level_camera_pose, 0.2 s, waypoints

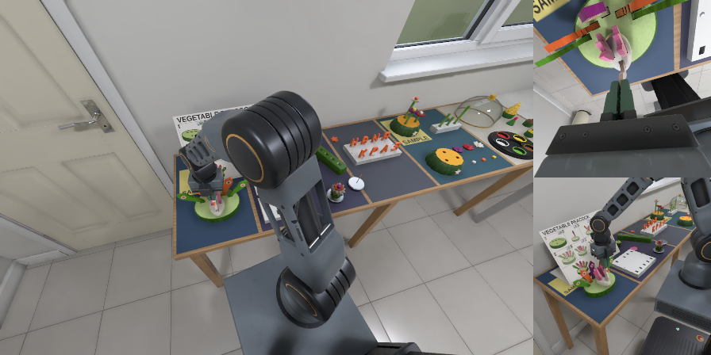R -185 574 385, -1 100 0, 100 1 8, 2. Base. Head -24 52. Camera 1496, 0 78 62, 100 0 0
R454643346499600500600501508002 B500500500 E500500

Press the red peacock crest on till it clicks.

R454643346499600500600501508006 E501500
